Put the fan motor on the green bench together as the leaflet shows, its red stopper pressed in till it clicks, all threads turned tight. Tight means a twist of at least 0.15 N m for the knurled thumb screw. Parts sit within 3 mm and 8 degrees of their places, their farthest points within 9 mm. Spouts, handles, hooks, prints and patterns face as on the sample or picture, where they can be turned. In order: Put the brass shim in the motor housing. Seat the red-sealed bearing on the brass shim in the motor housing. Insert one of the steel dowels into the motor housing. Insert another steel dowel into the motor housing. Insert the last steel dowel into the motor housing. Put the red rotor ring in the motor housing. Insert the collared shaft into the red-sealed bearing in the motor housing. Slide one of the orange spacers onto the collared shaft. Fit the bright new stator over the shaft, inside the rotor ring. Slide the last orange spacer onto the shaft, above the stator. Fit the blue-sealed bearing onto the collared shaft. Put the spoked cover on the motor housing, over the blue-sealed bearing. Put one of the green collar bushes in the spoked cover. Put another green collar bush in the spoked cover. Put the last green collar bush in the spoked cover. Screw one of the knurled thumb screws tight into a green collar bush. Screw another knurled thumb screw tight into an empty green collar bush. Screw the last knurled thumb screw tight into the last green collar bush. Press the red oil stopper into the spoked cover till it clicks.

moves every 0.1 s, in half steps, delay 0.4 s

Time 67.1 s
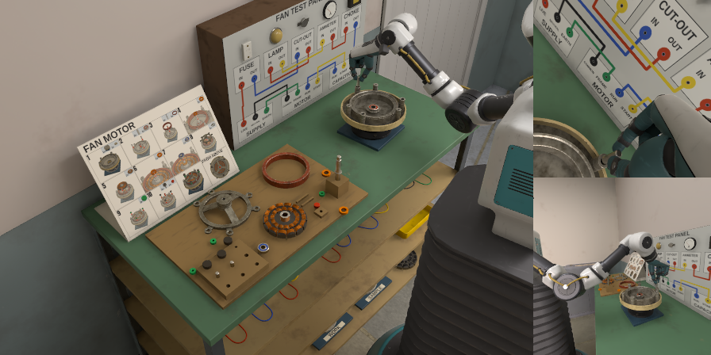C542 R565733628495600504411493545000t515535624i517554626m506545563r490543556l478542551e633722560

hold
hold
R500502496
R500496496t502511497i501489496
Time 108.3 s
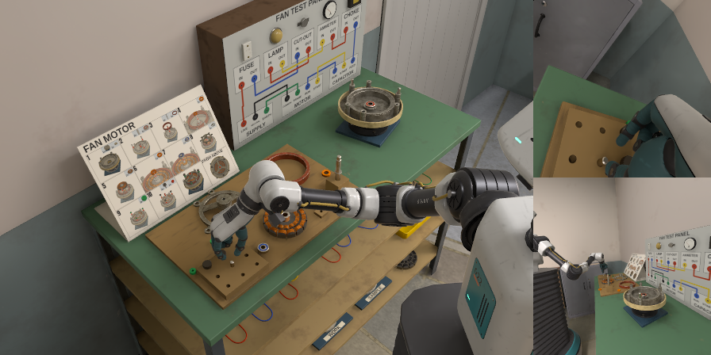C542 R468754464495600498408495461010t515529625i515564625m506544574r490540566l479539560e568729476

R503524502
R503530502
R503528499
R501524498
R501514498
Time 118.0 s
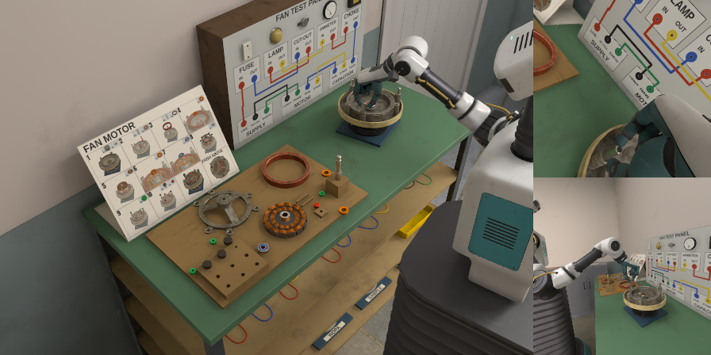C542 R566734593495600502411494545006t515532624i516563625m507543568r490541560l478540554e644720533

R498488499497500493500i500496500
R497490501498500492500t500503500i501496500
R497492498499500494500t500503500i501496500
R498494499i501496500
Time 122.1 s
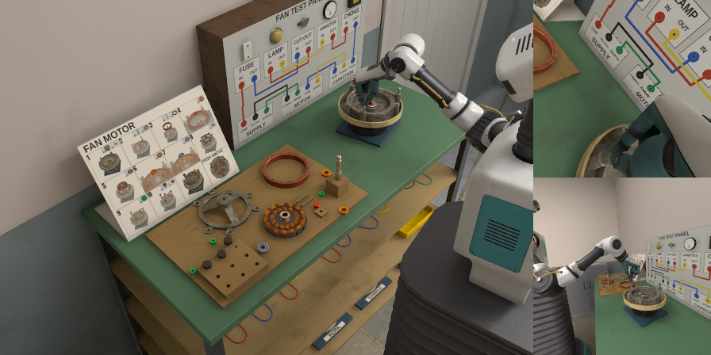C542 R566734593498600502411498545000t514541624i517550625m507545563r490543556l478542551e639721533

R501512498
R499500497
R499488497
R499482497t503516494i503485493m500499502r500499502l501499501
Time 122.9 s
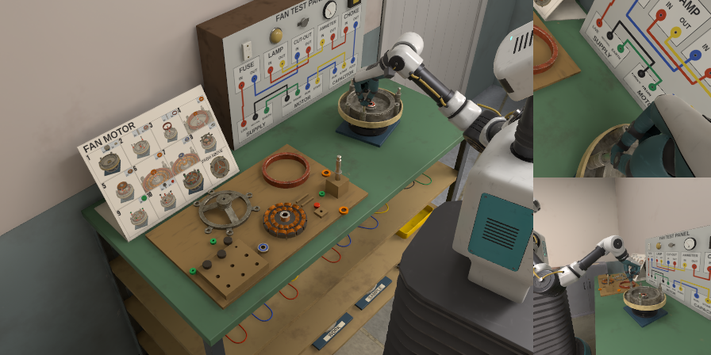C542 R566733594500600500411500545000t514541624i517550625m507545563r490543556l478542551e638721533

Rr500500502l500500502
Rt500499500r500500502
R499496497t500498500i500503500
Rt500489502i500514502m499501511l501500501
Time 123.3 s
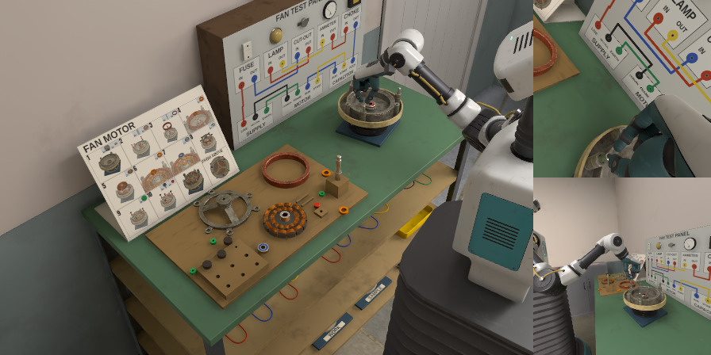C542 R566731593500600500411500545000t515536624i516558625m507543573r490540564l478540557e637720534

Rt500473502i503530502m498513533
Rt500462499i505534500m497537546
Rt500465497i505530497m500554536l500499501
Ri506518496m502543517
Rm502527502
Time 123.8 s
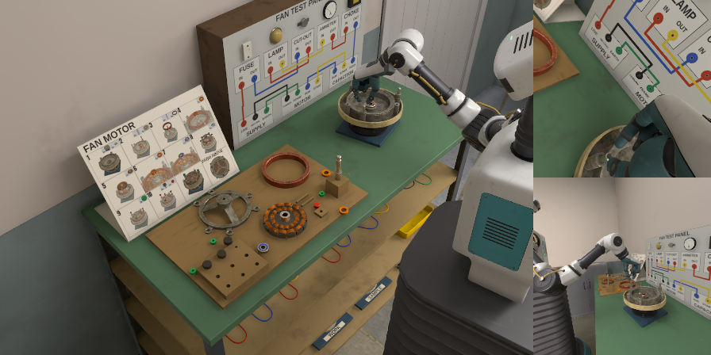C542 R565731594500600500411500545007t515531625i516564626m506543577r490540566l478540559e637720534

Ri502503499m501513499
hold
Rm500503500
hold
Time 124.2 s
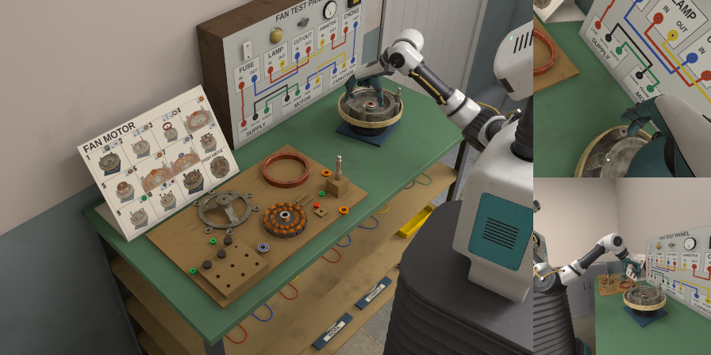C542 R565731594500600500411500545086t515493624i521601626m504587625r490540566l479539559e637720534

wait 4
R498484496t500511501i500490501m500492500
R488476493t500516501i500484501m500487500
R464480482500498500500t500514501i500486501m500487501
R438494471500496500500t500512500i500488500m500488500
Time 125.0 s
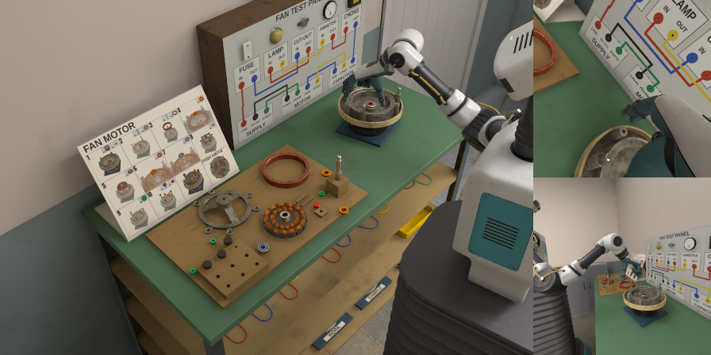C542 R565731594500600500411500545096t515488623i524606624m506606625r490540566l478539560e637720534

R420512465500494500500t500513500i500488500m500488500
R418524466t500513500i500489500m500488500
R419530464500494500500t500511500i500488500m500488500
R419530464502494501500t500510500i500488500m500488500
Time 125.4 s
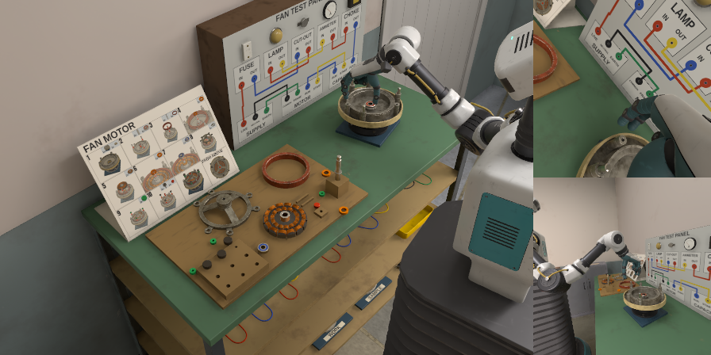C542 R561729592500600500410500544073t515503624i524590626m506593626r490540566l478539560e632721534

R419530464502494501500t500509500i500489500m500488500
R419530464t500508500i500494500m500495500
R419530467501496498500t500503500i500497500m500495500
R418532466501494498500t500499500m500499500
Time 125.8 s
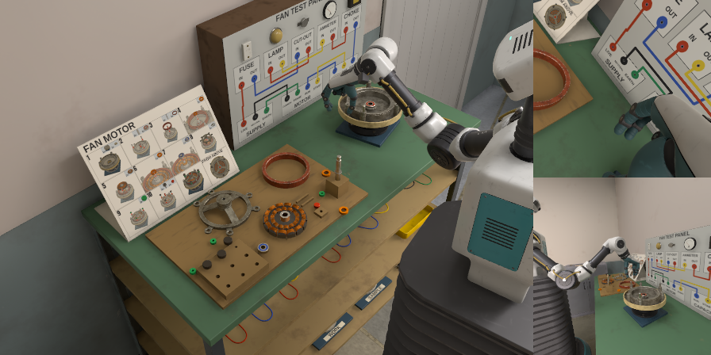C542 R544734585500600499409500541042t515518625i524574626m506577625r490540566l478539560e613726526

R420530465502494501500t501505499i500496499m500495499r500500499l500500499
R420530465502494501500t500501500i500499500m500499500l501500500
R420530465t501509498i500496499m500496499r500500499l501500499
R419528464500496500500t500500501i500502500m501500500r500500501l500500501
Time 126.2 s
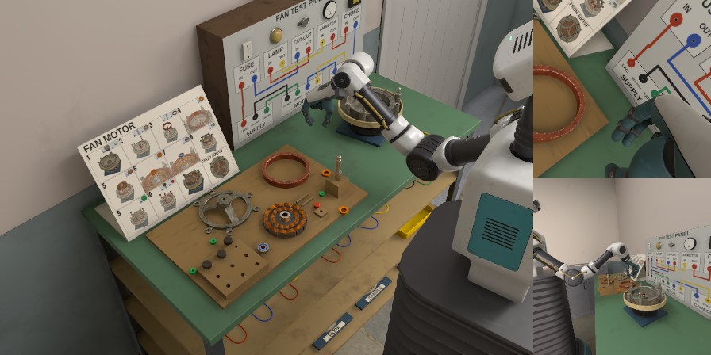C542 R528741578500600500407501537026t515526625i524566626m506568626r490540566l478539560e598727517

R419530464500494500500t500499500
R420530465502494501500m500501501
R422530466502494501500
R428526468r500500499
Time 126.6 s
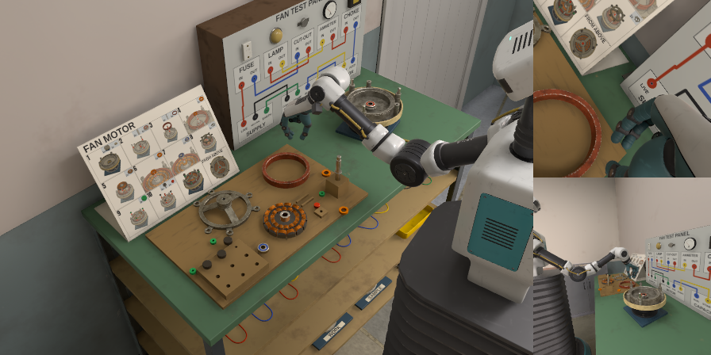C542 R511748571500600500406500534018t515531624i524563625m506565625r490540566l479539559e586725510

R445518475501496503500
R464512482
hold
R496498495
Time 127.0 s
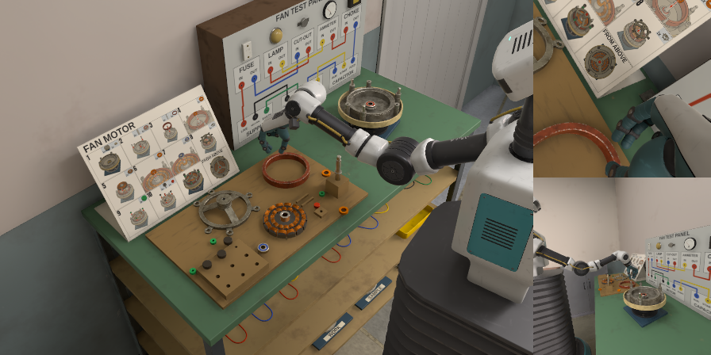C542 R497754565501600500405501530022t515528624i524566625m506566626r490540567l478539560e575718505

hold
hold
R501506494
R501518494
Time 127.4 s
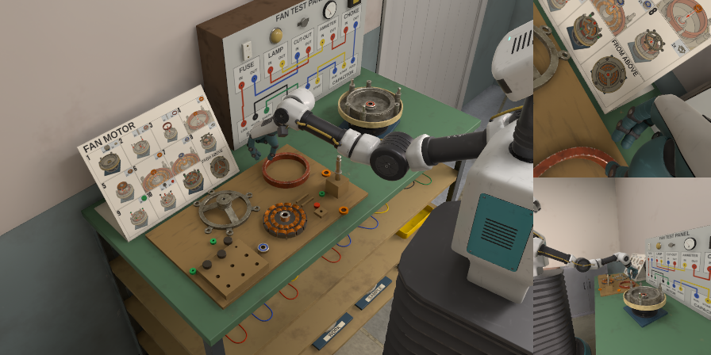C542 R488757562500600500404500529022t515528624i524566625m506566626r490540566l478539560e571713504

R503528495501500498500
R503526495
R502524497
R502520497
R501510498
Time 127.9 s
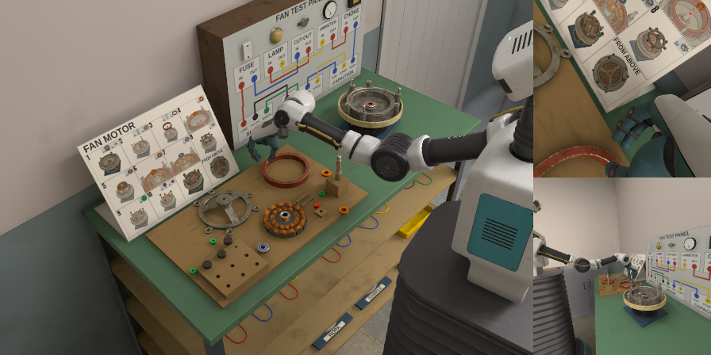C542 R488759562500600500404500529022t515528624i524566625m506566626r490540566l478539560e571714503

hold
hold
Rt500504500i500496500m500494499
hold
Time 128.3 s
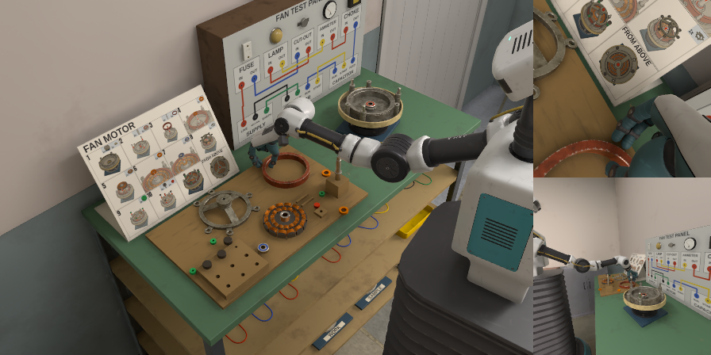C542 R489765561500600500404500529022t515528624i524566625m506566626r490540566l478539560e571714503

Ri500496500m500494499
Rt500503500i500496500m500496500
Rt500503500i500496500m500496500
Rt500503500i500496500m500498500
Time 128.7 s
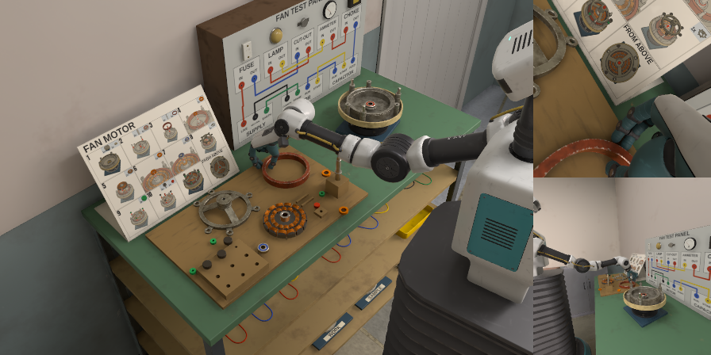C542 R489766561500600500404500529018t515530624i524564625m506562625r490540566l478539560e571714503

Rt500503500i500496500m500501500
Rt500503500i500495500
Rt500499500i500497500
Rt501515495i498493497m500492497r500500499l501500498
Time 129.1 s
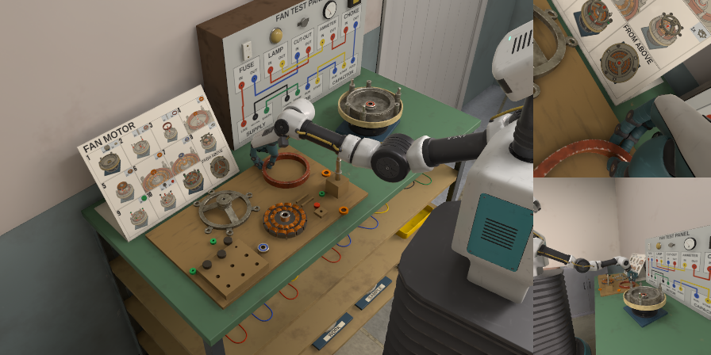C542 R488766562500600501404500529009t515534624i524559625m506558625r490540566l478539560e571714503

Rt503530486i497486493m499484493r500500497l501500497
Rt506541476i496480489m498481489
Rt506539477r500500497l501500497
Rt506539477i496480490m498482489r500500497
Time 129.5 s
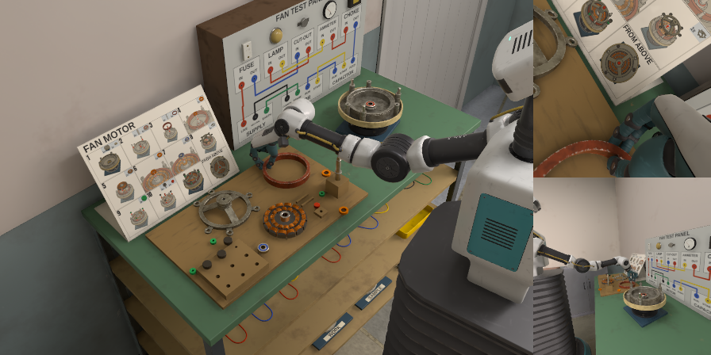C542 R489766561500600501404500529008t515535624i524556626m506559625r490540566l478539560e571714503

Rr500500497l501501497
Rr500500497
Rr500500497l500500498
Rl500500498
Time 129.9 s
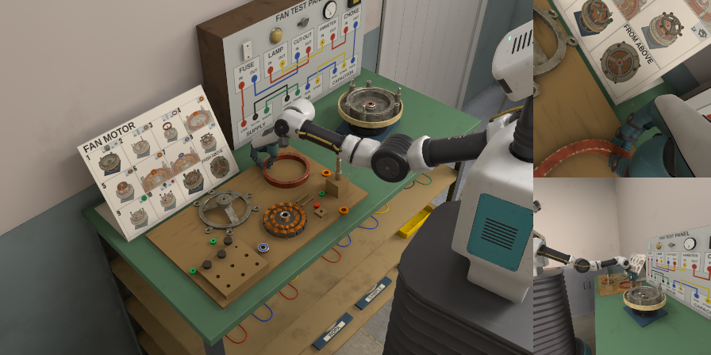C542 R489766561500600500404500529003t515538623i521555625m508556624r490540562l479539556e571714503

hold
Rr499501498l500501499
hold
hold
R500494496r500502499l500501499
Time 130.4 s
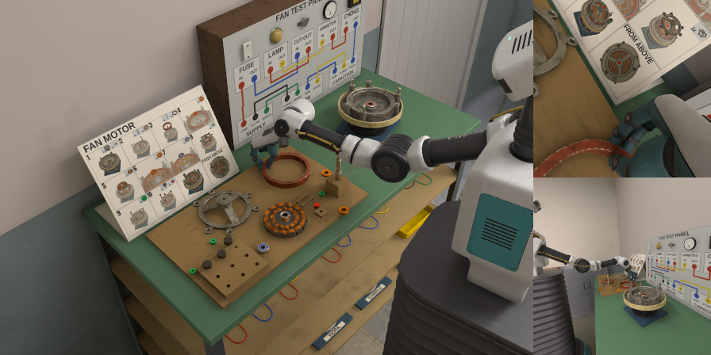C542 R489766561500600501404500529003t515538623i525555625m505555624r491540558l479540552e571714503

hold
hold
R502494497
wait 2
R502484497
R502470497
R502448497499500502500
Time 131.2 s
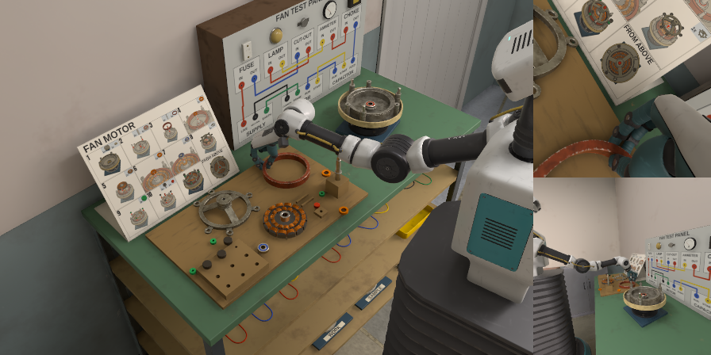C542 R489766561500600500404500529003t515538623i525555625m505556624r490542556l478541551e571715503

R505430496501500506500
R510428495505500515500
R517440492509500524500
R522452490510500530500
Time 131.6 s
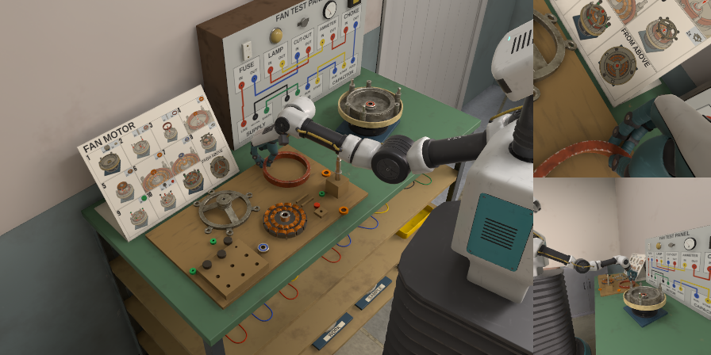C542 R489763561500600500404500529003t515537623i525555625m505555624r490542556l478541551e571715503

R524456491511500532500
R525458490511500532500
R528462489510500534500
R528466489511500532500i495482491m499483491r500501500
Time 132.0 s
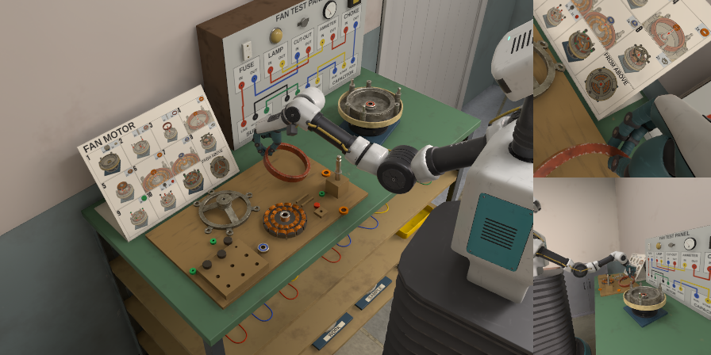C542 R491751561487599504405486529003t515536624i525554624m505555624r490542556l478541551e575721500

R531468488511500532500
R533470488511500532500t506541476
R534474486509500531500
R529478487508498526500
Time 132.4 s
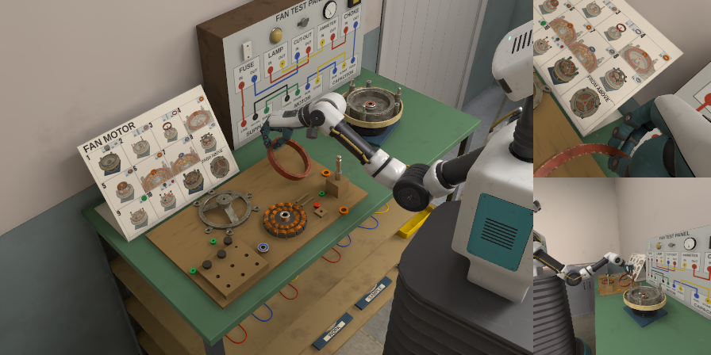C542 R495744559463592511412461527003t515536624i524553624m505555624r490542556l478541551e586733496

R522480490506498520500
R513476494503500511500
R507470497
R508454498499502497500
